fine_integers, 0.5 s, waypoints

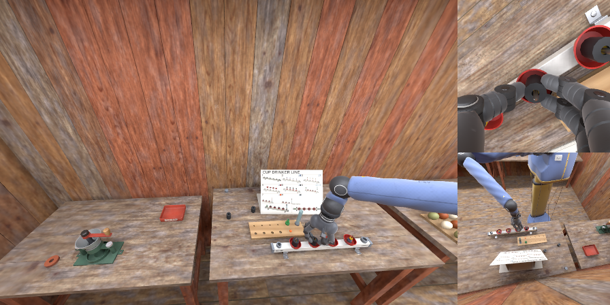R 494 -574 96, 3 -1 -100, 74 67 1, 20, tips 0 -22 176, 15 19 178, -15 21 178. Base. Camera 142 -31 885, 85 -20 -49, -23 -97 -1
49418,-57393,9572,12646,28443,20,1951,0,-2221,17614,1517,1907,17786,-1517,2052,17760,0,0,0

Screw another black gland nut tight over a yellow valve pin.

49530,-57283,9605,24205,19597,-285,459,0,-995,17164,1517,946,17460,-1517,1043,17439,-2,-3,2
